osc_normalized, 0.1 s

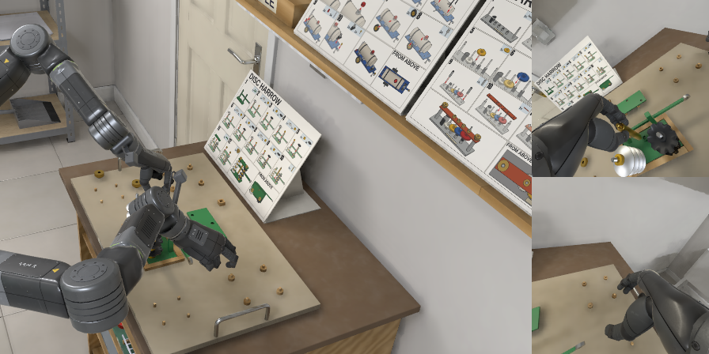R 562 -244 158, 30 30 -91, 71 -71 0, 69, tips 15 5 124, 24 89 126, 6 89 125, -10 40 66, -21 39 60. L 517 1 172, 1 -5 -100, -100 -1 0, 7, tips 15 -35 124, 24 -57 126, 6 -57 125, -10 -43 56, -22 -42 51. Base. Camera 64 -1255 1157, 43 70 -56, 88 -46 9

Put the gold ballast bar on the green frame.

[0.000, 0.000, 0.000, 0.000, 0.000, 0.000, -0.44, 0.000, 0.000, 0.000, 0.000, 0.000, 0.000, 0.000, 0.000, 0.000, 0.000, 0.000, 0.000, 0.000, 0.000, 0.000, 0.000, -0.002, -0.011, 0.000, 0.000, 0.000, 1.00, 0.000, 0.000, 0.000, 0.000, 0.000, 0.000, 0.000, 0.000, 0.000, 0.000, 0.000, 0.000, 0.000, 0.000, 0.000, 0.000, 0.000, 0.000]
